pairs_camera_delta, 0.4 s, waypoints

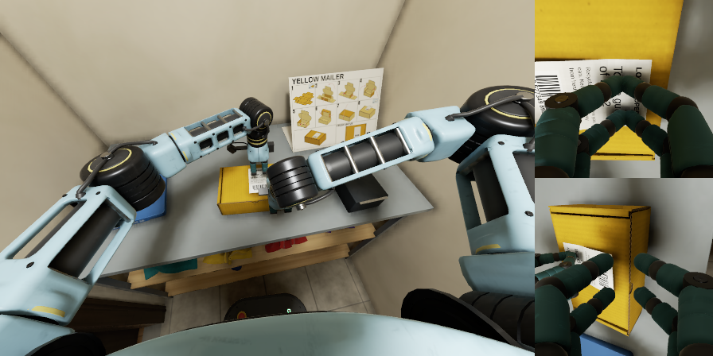R 28 46 499, -5 18 98, 9 98 -17, 17, tips 19 -17 131, 19 17 131, -19 17 131, -19 -17 131. L -29 -26 627, 0 62 79, -10 -78 61, 0, tips 19 3 130, 19 -6 130, -19 -3 130, -19 6 130. Base. Head -6 52. Camera 1393, 0 -61 -79

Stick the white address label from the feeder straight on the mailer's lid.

R: position x=+109 y=-59 z=+10 rotation rx=-13.0 ry=+0.9 rz=-0.8 grip=+1 thumb thumb_x=+0 thumb_y=+0 thumb_z=-1 index index_x=+0 index_y=-1 index_z=+0 middle middle_x=+0 middle_y=+0 middle_z=+0 ring ring_x=+0 ring_y=+0 ring_z=-1 | L: position x=-1 y=+3 z=+6 rotation rx=-0.1 ry=+0.0 rz=+0.1 thumb thumb_x=+0 thumb_y=-3 thumb_z=-3 index index_x=+0 index_y=+9 index_z=-5 middle middle_x=+0 middle_y=+8 middle_z=-5 ring ring_x=+0 ring_y=-7 ring_z=-4
